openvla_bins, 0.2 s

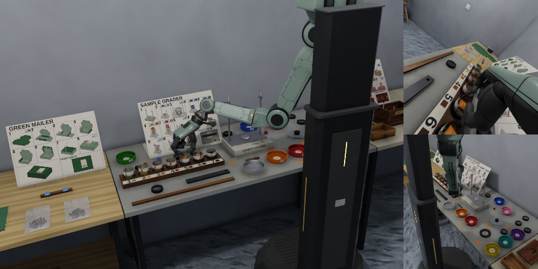R -90 93 1882, -7 93 37, -91 9 -40, 15, tips 22 32 128, 23 80 131, 8 52 89, -14 48 80. Base. Camera 957, -6 -90 -42

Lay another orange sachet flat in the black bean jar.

120 117 130 128 128 128 33 128 128 128 128 128 128 128 128 128 128 128 128 128 128 128
